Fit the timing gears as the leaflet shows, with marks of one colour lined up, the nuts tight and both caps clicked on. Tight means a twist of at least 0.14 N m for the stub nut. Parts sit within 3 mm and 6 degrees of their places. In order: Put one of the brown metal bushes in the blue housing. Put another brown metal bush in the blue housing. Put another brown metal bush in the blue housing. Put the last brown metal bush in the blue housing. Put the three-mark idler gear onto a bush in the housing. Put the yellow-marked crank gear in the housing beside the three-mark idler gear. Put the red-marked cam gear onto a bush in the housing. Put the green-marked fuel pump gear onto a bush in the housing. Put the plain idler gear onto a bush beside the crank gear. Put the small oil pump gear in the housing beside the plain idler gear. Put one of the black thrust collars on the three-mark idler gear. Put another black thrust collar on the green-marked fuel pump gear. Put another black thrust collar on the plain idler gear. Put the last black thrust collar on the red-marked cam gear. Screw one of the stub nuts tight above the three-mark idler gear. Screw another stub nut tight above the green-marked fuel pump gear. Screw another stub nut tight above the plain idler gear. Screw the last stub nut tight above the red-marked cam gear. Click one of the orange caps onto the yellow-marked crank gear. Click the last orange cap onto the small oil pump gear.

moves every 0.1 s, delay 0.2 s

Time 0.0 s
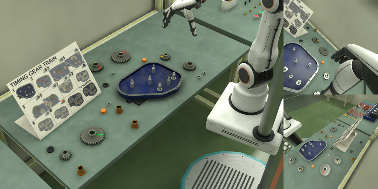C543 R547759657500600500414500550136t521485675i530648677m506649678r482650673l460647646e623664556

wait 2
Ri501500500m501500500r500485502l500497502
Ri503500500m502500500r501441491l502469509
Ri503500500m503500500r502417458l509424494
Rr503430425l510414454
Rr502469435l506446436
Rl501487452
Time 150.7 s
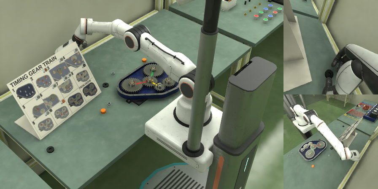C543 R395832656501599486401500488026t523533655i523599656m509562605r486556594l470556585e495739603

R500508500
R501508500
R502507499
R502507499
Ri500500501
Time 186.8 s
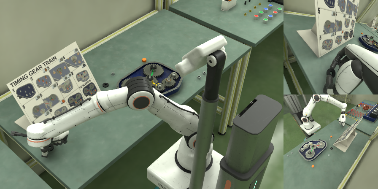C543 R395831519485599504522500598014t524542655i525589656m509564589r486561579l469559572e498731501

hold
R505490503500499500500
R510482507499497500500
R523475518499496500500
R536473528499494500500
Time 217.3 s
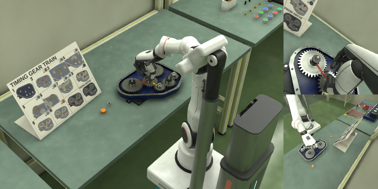C543 R503818631500600501434499575008t526546654i525589656m509562605r486557594l470555585e556707521

R514499489
R527498483t499498500
R532498493
R526499510
R505502521i500493498
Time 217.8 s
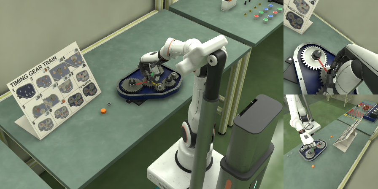C543 R511817627499600501434499575011t525544654i525592657m509562605r486557594l470555585e558706515

R482502521i501491498
R471500506i500497499
R474499489i500499500
R493500478t505508499i500501500
R517501479t505511498
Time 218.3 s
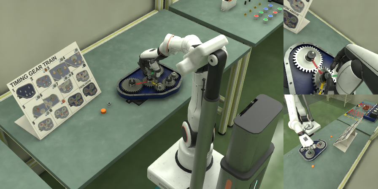C543 R508817633500600500434500575018t519535656i525588656m509562605r486557594l470555585e556707522

R530500493t501504500
R525500510t499500500
R507501523i500494498
R483501521i500491497
R471500506t500499500i500497499
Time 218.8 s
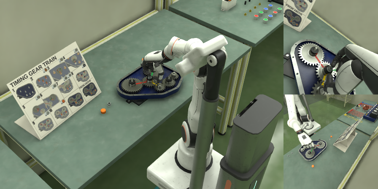C543 R515818630500600501434499575011t524545655i525593658m509562605r486557594l470555585e558706516

R474500489i500499500
R493501478t506508499
R516501479t506511498i500501500
R529500493t502504499
R526499510t499500500
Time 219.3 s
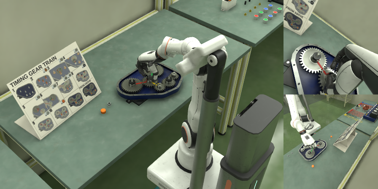C543 R508818628500600501434500575010t524544655i525589656m509562605r486557594l470555585e557706518

R507501522t499498500i500494498
R483501521i500491498
R470500506i500497499
R473499489i500499500
R493500478t505508499i500501500
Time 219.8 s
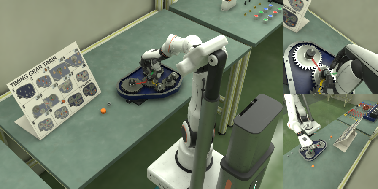C543 R510818634500600500434500575015t522539655i525589656m509562605r486557594l470555585e557707522

R517501479t506511498
R530500493t502504499
R525500510t500501500
R507501522t499499500i500494498
R483501521i501491498
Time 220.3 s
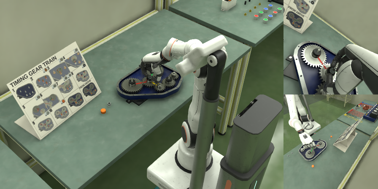C543 R512818627499600501434498575011t526546654i525595658m509562605r486557594l470555585e558706515

R471500506i500497499
R473499489i500499500
R493500479t505509499i500501500
R517501479t505512498
R530500493t501503499
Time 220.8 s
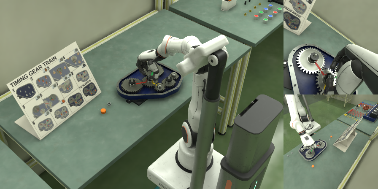C543 R507818632500600500434500575019t520535656i525588656m509562605r486557594l470555585e556707521

R526499509t500499500
R514500521t499498500
R504501524i497493499
R492501508
R489499494i500499499
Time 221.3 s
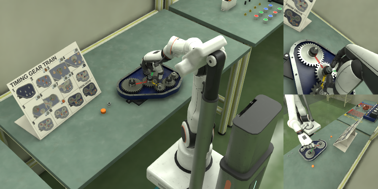C543 R513818630500600502433499574011t525545654i525593657m509562605r486557594l470555585e557706517

R493499493i500500499
R498500497i500501500
hold
hold
R500499500500501500500t500503500i500497500
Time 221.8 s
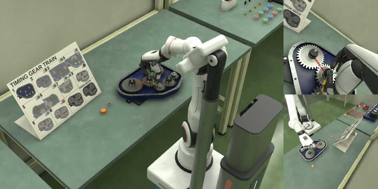C543 R511818631500600501434499575010t524544654i525589656m509562605r486557594l470555585e557706519

R500499499500503500500t500505500i500495500
R501499499500503500500
R501500499500502500500t500503500i501495500
Rt500497500i501495500
R500500499500501500500t500498500i500499500
R501500499500508500500t501506497i501493496m500500498r500500498l500500498
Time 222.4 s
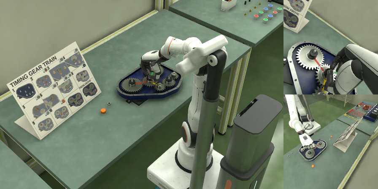C543 R511818631500600500437499578004t524548654i525585657m509562605r486557594l470555585e557706518

R501501498500515500500t502516493i503485491m500500495r500500496l500500496
R501501498500516500500t503521490i504480488r500500496l501500496
R501501498500515500500t503518491m500500495r500500496l501501496
R500501498500515500500t503519491i503479488m500500496r500500496l501501496
R500501498500515499500m500500496r500500496
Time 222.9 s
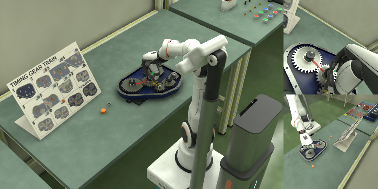C543 R511818631499600500452499588001t524550653i527583656m509562601r486557590l470556581e558706515

R500501498500515499500m500500496r500501496l500501497
R499501498500515499500m500500496r499501496l500501497
R500501498500516500500t506519491m500500496r499501496l500501497
R500501498500517500500m500500496r499501497l500501497
R500501499499517499500
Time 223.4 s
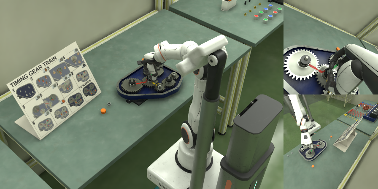C543 R510818630499600501478499598001t522550653i530583657m509562594r486558584l470557576e558706513

R500502499499517499500t508520490m500502498r500502498l500501498
R500502499499522499500
R501502499499530499500
R501502499499537499500t510519490i500478486m500500499r500502499
R502502498499542499500
